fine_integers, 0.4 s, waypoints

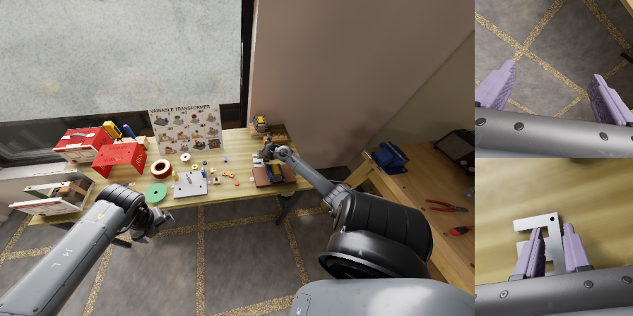R 394 -682 894, 31 -47 -83, -84 -55 -1, 26. L 533 -39 1030, 1 -1 -100, -33 -94 1, 94. Base. Head -58 52. Camera 200 -64 1671, 33 -52 -79, -85 -53 0
39444,-68155,89450,24296,-13209,7503,2637,53301,-3923,103048,30874,-5224,111,9400,0,0,0,-10138,9068

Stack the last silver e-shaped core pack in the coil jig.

40372,-69503,87711,24295,-13198,7518,2637,53301,-3915,103048,30874,-5222,111,9400,-6,-5,4,-10132,9068
